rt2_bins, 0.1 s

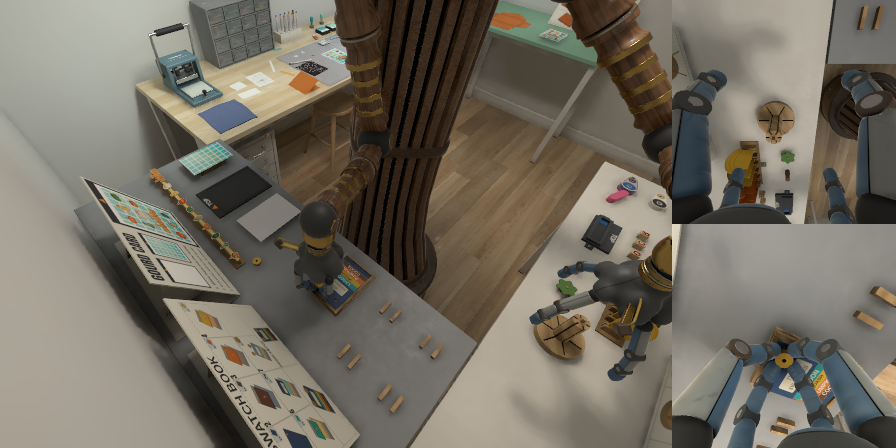R 486 -291 40, 0 0 -100, -44 90 0, 21, tips 0 -20 180, 21 0 179, 0 20 180, -20 0 179. L 661 285 213, 0 0 -100, 0 -100 0, 195, tips 0 110 179, 110 0 179, 0 -110 179, -110 0 179. Base. Camera 927 -275 859, -62 3 -78, 1 100 3

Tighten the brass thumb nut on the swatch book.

0 128 128 128 128 128 128 249 128 128 128 127 128 128 129 127 128 129 128 128 128 128 128 128 128 128 0 128 128 128 128 128 128 128 128 128 128 128 128 128 128 128
